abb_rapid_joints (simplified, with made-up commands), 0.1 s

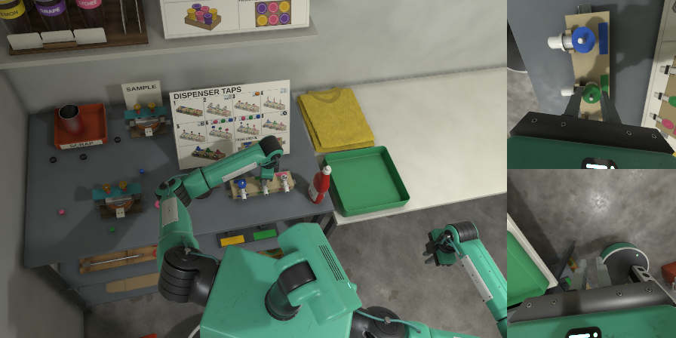R joints 68 85 -75 116 -94 85 -77, 451 -479 167, -1 1 -100, -95 -30 0, 17. L joints 52 26 -55 90 -125 103 154, 619 142 75, 0 0 -100, 97 26 0, 33. Torso joints 727. Base. Camera -205 86 1453, 53 6 -85, 28 -96 10
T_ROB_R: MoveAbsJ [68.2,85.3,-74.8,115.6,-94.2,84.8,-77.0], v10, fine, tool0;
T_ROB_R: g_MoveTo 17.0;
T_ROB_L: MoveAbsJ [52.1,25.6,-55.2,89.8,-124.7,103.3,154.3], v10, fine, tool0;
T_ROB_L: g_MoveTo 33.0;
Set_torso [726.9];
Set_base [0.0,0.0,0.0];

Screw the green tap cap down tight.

T_ROB_L: MoveAbsJ [52.3,25.6,-55.6,89.7,-124.4,103.1,152.5], v20, fine, tool0;
T_ROB_L: g_MoveTo 28.2;
Set_base [-0.1,-0.1,0.0];
